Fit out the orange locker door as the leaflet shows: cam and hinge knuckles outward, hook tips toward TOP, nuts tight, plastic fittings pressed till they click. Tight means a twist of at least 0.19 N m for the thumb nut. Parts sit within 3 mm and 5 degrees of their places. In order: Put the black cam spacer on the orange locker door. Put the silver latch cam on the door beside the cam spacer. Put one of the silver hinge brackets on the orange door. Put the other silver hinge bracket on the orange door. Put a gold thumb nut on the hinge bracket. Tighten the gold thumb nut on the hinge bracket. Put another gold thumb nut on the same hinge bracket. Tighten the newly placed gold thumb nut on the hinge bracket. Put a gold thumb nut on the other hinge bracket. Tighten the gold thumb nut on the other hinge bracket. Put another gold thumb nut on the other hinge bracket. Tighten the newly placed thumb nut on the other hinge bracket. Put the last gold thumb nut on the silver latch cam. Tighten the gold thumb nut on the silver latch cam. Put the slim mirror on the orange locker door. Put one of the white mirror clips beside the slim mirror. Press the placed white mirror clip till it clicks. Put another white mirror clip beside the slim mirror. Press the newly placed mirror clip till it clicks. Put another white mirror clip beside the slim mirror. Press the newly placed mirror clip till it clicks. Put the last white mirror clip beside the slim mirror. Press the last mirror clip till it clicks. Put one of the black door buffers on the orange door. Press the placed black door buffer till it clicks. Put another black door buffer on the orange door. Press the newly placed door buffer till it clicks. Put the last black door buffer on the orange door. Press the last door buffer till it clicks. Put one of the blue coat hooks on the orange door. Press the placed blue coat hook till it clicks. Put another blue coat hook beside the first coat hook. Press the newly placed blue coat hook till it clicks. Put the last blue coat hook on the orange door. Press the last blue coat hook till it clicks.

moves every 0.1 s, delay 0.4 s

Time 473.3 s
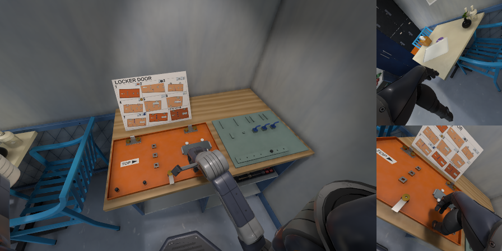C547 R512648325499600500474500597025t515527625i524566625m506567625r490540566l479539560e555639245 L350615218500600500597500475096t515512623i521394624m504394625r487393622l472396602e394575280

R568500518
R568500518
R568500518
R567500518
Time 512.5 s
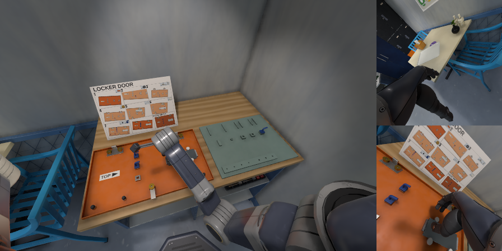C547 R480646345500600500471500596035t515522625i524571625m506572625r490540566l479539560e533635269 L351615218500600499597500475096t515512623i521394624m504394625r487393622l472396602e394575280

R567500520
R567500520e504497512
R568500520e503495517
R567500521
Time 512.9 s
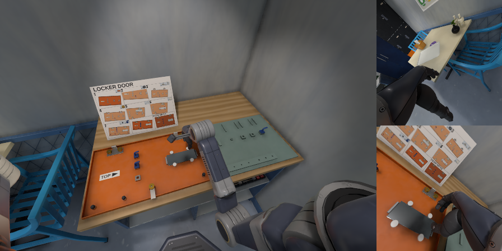C547 R509646355500600500471500596035t515522625i524571625m506572625r490540566l479539560e540636269 L350615218500600500597500475096t515512623i521394624m504394625r487393622l472396602e394575280

R567500521
R568499520
R568499520501501500500
R567500520
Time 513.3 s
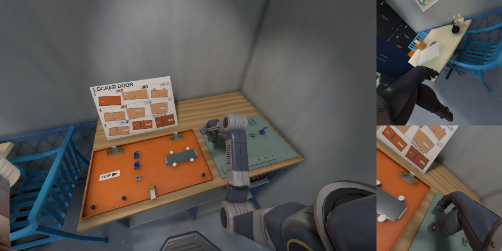C547 R539646364500600500472500596035t515522625i524571625m506572625r490540566l479539560e542634277 L350615218500600500597500475096t515512623i521394624m504394625r487393622l472396602e394575280

R566500520
R563502519
R560507518
R552514515
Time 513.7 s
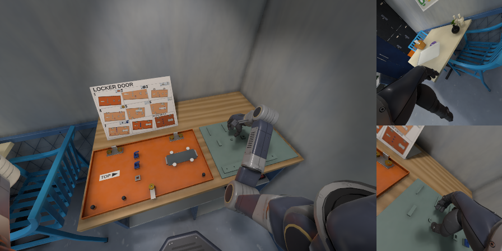C547 R565646372500600500472500596035t515522625i524571625m506572625r490540566l479539560e547630287 L350615218500600499597500475096t515512623i521394624m504394625r487393622l472396602e393575280

R543519512
R535521510
R527521508
R517520505
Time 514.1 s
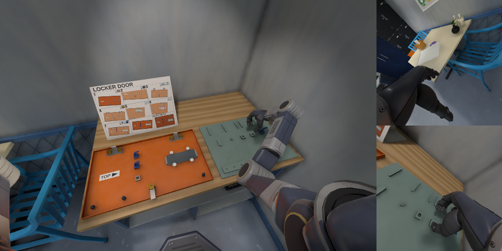C547 R593647381499600500472500596035t515522625i524571625m506572625r490540566l479539560e560620299 L350615218500600499597500475096t515512623i521394624m504394625r487393622l472396602e393575280

R509518503
R503513501
R500508499
hold
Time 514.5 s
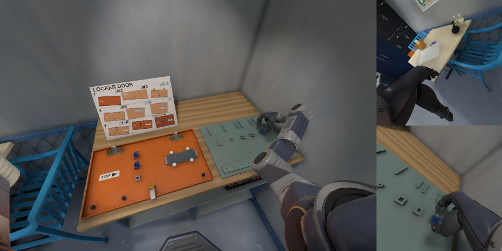C547 R610658386499600500473500596035t515522625i524571625m506572625r490540566l479539560e573612304 L350615218499600499597500475096t515512623i521394624m504394625r487393622l472396602e393575280

hold
hold
hold
hold
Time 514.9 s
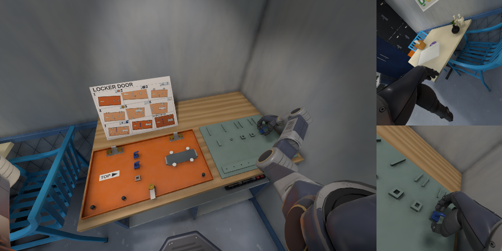C547 R612663387500600500473500596035t515522625i524571625m506572625r490540566l479539560e574612304 L350615218499600499597500475096t515512623i521394624m504394625r487393622l472396602e393575279

R500500499
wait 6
R499500499500502500500t500504500i500495500m500495500
R498500499500503500500
Rt500505500i500495500m500495500
Rt500505500i500495500m500495500
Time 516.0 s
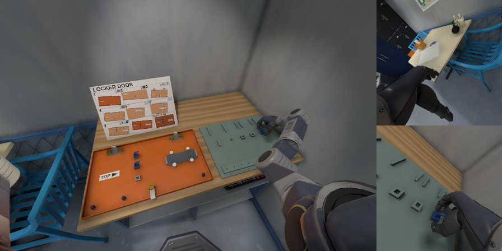C547 R612663387500600500473500596035t515522625i524571625m506572625r490540566l479539560e573612304 L350615218499600499597500475096t515512623i521394624m504394625r487393622l472396602e393575280

Rt500505500
Rt500505499m500498499l500500499
Rt501513496i499494498m500495498r500500497l500500498
Rt502520493i498491497m500492496l501500497
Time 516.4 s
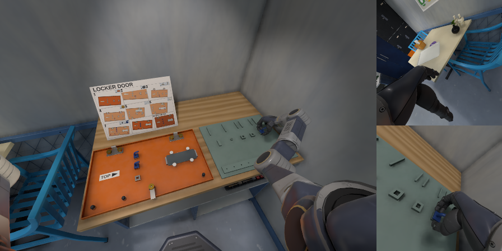C547 R611663387500600500475500597023t515527625i524565625m506565625r490540566l479539560e572613303 L350615218499600499597500475096t515512623i521394624m504394625r487393622l472396602e393575280

R500498499t502520493i498490496m500491496r500500497
R500494499t501520493i498489496m499489496r500500497l501501497
R498488498
R490482495r500500497l500500498
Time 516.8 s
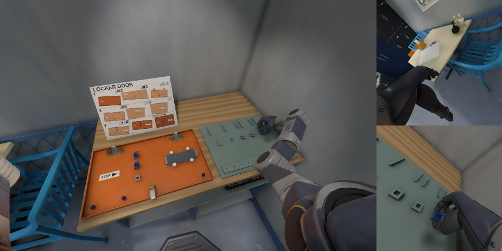C547 R611663387500600500475500597020t516530624i524564625m506564625r490540565l479539559e572613303 L350615218499600499597500475096t515512623i521394624m504394625r487393622l472396602e393575280

R479478490i499489497m500490496r499500497l500500498
R464477484e471519490
R450478479r500501497l500501498e465523484
R441485475e464525476
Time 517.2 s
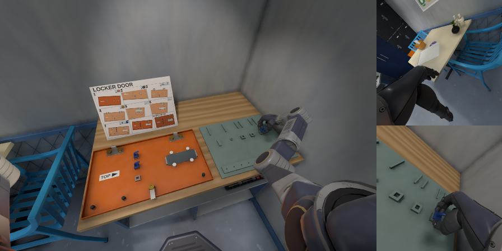C547 R610659386500600500475500597019t515530624i523564625m506564625r491540561l479540555e572613303 L350615218499600499597500475096t515512623i521394624m504394625r487393622l472396602e393575280

R436492473
R434498472499499501500r499501499l500501499
R433500472
R434501471
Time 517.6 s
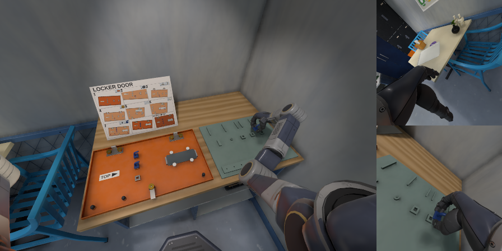C547 R593650379501600501475499597019t515530624i524563625m507564625r490541558l479540553e560621298 L350615218499600499597500475096t515512623i521394624m504394625r487393622l472396602e393575280

R434501472t502520494r500501499l500501499
R434500472499499501500
R434500472
R435500473500499500500
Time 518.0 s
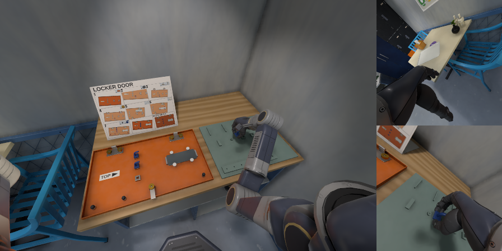C547 R563649367500600500475500597019t515530624i524563625m507564625r490542557l478541552e547632282 L350615218499600499597500475096t515512623i521394624m504394625r487393622l472396602e393575280

R435500473
R435500472
R435500472t502519494i499490497m499491497r500501500
R435500473499499501500
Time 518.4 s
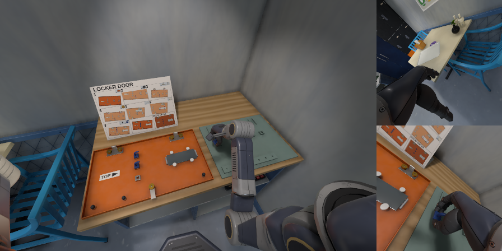C547 R533649355500600500474500596019t515530624i524563625m507564625r490542556l478542551e544637266 L350615218499600499597500475096t515512623i521394624m504394625r487393622l472396602e394575280

R435500473t502518494i499491497
R435500473
R435499473500499501500t502517495m500492497
R437500473
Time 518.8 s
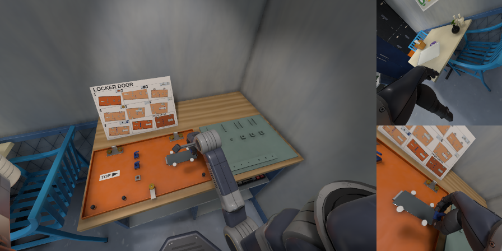C547 R504649343501600500473500596019t515530624i524563625m506564625r490543556l478542551e544638260 L350615218500600499597500475096t515512623i521394624m504394625r487393622l472396602e394575280

R440502474e471492506
R447506477
R454510480
R462512483
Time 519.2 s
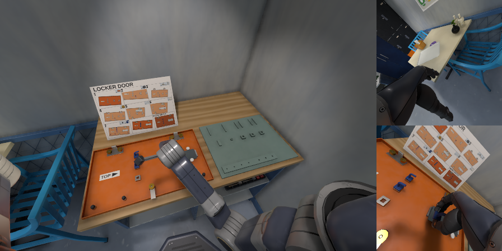C547 R474649331500600500472500596019t515530624i524563625m506564625r490543556l478542551e537637263 L350615218500600499597500475096t515512623i521394624m504394625r487393622l472396602e394575280

R469513486
R480515491
R491516495
R498513498
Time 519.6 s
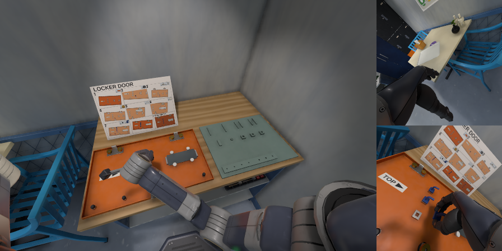C547 R450653321500600500472500596019t515530624i524563625m506564625r490543556l478542551e524632266 L351615218500600499597500475096t515512623i521394624m504394625r487393622l472396602e394575280

R501508499
hold
R501501499
hold
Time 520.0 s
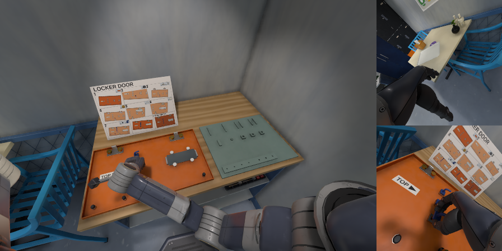C547 R443660318500600500472500596019t515530624i524563625m506564625r490543556l478542551e522631265 L351615218500600499597500475096t515512623i521394624m504394625r487393622l472396602e394575280

hold
hold
hold
R502499500
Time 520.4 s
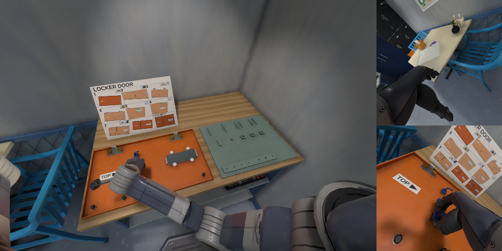C547 R443661318500600500472500596019t515530624i524563625m506564625r490543556l478542551e522632265 L351615218500600499597500475096t515512623i521394624m504394625r487393622l472396602e394575280

hold
R502499500
hold
hold
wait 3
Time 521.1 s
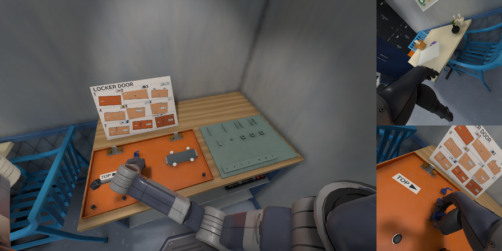C547 R444661318500600500472500596019t515530624i524563625m506564625r490543556l478542551e522632265 L351615218500600499597500475096t515512623i521394624m504394625r487393622l472396602e394575280

hold
R501500500500499500500
R500501500500498500500
R500503500500498500500
R501505499
R502504499
R501502499
hold
R501501500
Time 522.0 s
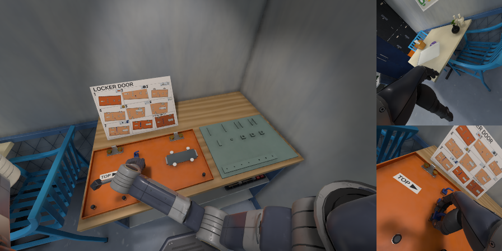C547 R443662319500600500469500595019t515530624i524563625m506564625r490543556l478542551e523632265 L351615218500600499597500475096t515512623i521394624m504394625r487393622l472396602e394575280

hold
hold
R501500499t502513496i499494498m499494497
R501501499t501504499i500498499m500498499
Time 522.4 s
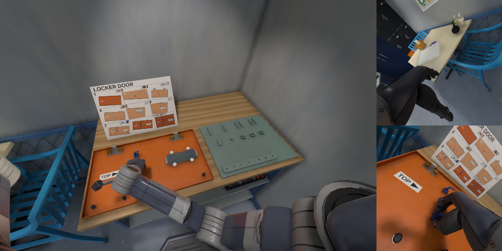C547 R443663319500600500469500595019t516529624i524563625m506563625r490543556l478542551e523632265 L351615218500600499597500475096t515512623i521394624m504394625r487393622l472396602e394575280

Rt500499500i500501500m500501500
R501499500t499498500i500502500m500502500
R501493499501501500500t500497500i500503500m500503500
R502487499501502500500t500498500m500503500
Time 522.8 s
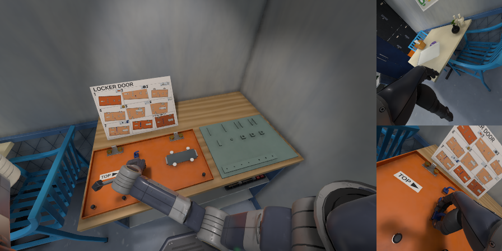C547 R443663319500600500469500595019t516529624i524563625m506563625r490543556l478542551e523632265 L351615218500600499597500475096t515512623i521394624m504394625r487393622l472396602e394575280

R502490499r500499501l500499501
Ri500501500r500498503l501498503
Rt499500500m500501500r500497504l501498506
Ri499501500r500499506l500499503
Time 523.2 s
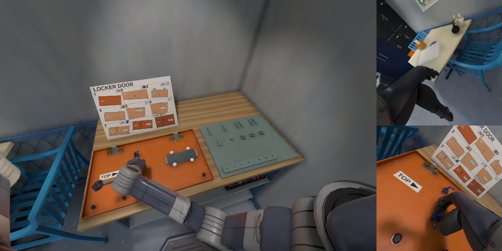C547 R444662319500600500470500595025t516526624i524566625m506566625r490543556l478542551e523632265 L351615218500600499597500475096t515512623i521394624m504394625r487393622l472396602e394575280

Rt499505500i499497500m500496500r500499507l500499506
Rt500506500i500490500m500490500
Rm500495500l501499503
Rt500505500i500496500m500495500
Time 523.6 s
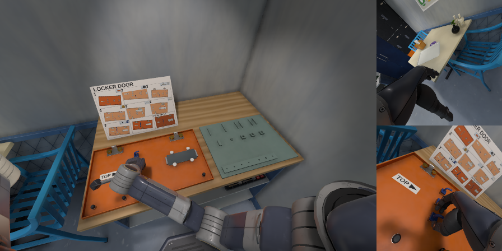C547 R444660319500600500471500596028t516525624i524567625m506568625r490541559l478540554e522632265 L351615218500600499597500475096t515512623i521394624m504394625r487393622l472396602e394575280

Rt500504500i499498500m500497500
Rt500501500i499500500m500499500
Rt500506498i499496499m500497499r500500499l500500499
Rt500502500i500499500m500499500r500501500l500501500
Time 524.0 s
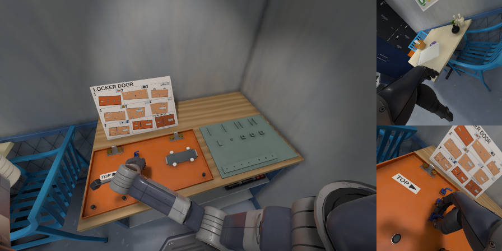C547 R444660319500600500471500596014t515531624i524559625m506561625r490540566l479539560e522632265 L351615218500600499597500475096t515512623i521394624m504394625r487393622l472396602e394575280

Rt500507498i500498499m500496499r500500499l500500499
R501500499t501513495i499495498m500494497r500500497l500500498
Rt500499501i501501501m500501501r500500501l500500501
Ri501502501
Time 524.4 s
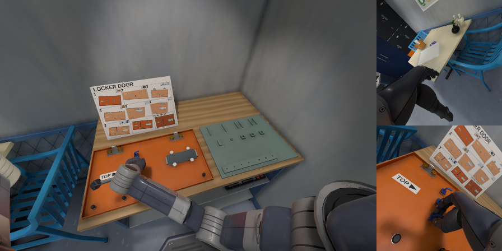C547 R444660319500600500471500596007t515536624i523557625m506558625r490540565l479539559e522632265 L351615218500600499597500475096t515512623i521394624m504394625r487393622l472396602e394575280

R501501500t500496502i501502501m500504502r500500502
Ri500501500
R501501499
R501503499t500501500
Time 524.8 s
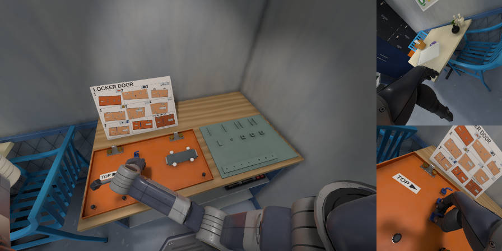C547 R444661318500600500471500596004t515537624i524557625m506555624r490540565l478539559e522632265 L351615218500600499597500475096t515512623i521394624m504394625r487393622l472396602e394575280

R501506499t500501499
R503511498
R504515497
R504519497m500502501
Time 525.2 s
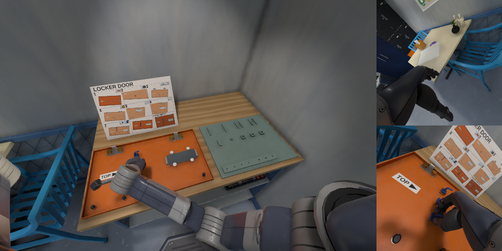C547 R444661319500600500471500596009t515535625i524558625m506558625r490540566l478539560e523632265 L351615218500600499597500475096t515512623i521394624m504394625r487393622l472396602e394575280

R505522496t501502500
R505522496i500502501
R505522496t501503500
R505522497497500497500m501503502
